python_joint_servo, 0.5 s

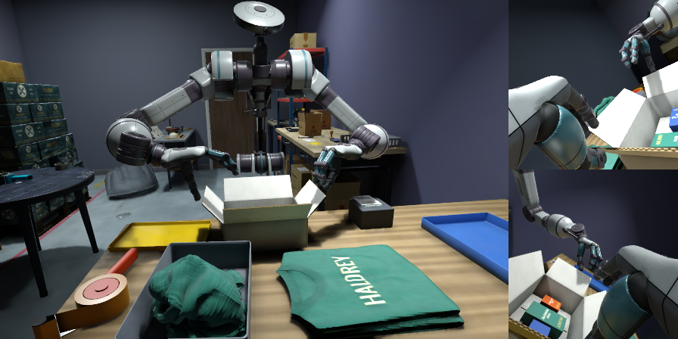R joints 54 52 -50 82 135 -70 -84, 650 -224 219, 0 56 -83, 0 83 56, 119, tips 21 -14 152, 30 130 154, 6 130 155. L joints 26 45 -28 110 80 -32 -32, 645 123 198, 36 -47 -81, -50 63 -59, 36, tips 22 -30 153, 30 -86 155, 6 -86 154. Torso joints 561. Base. Camera 1473 -172 473, -96 8 -26, 9 100 -3
right.servo_j([0.936, 0.910, -0.868, 1.440, 2.348, -1.217, -1.471])
right.gripper.move(0.119)
right.move_thumb(0.021, -0.014, 0.152)
right.move_index(0.030, 0.130, 0.154)
right.move_middle(0.006, 0.130, 0.155)
left.servo_j([0.457, 0.786, -0.487, 1.927, 1.403, -0.565, -0.564])
left.gripper.move(0.036)
left.move_thumb(0.022, -0.030, 0.153)
left.move_index(0.030, -0.086, 0.155)
left.move_middle(0.006, -0.086, 0.154)
torso.move(0.561)
base.move(0.000, 0.000, 0.000)

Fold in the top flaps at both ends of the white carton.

right.servo_j([0.939, 0.872, -0.907, 1.479, 2.313, -1.143, -1.441])
right.move_index(0.030, 0.129, 0.154)
right.move_middle(0.006, 0.131, 0.155)
left.servo_j([0.480, 0.676, -0.536, 1.929, 1.218, -0.590, -0.449])
left.move_middle(0.006, -0.087, 0.154)
torso.move(0.562)
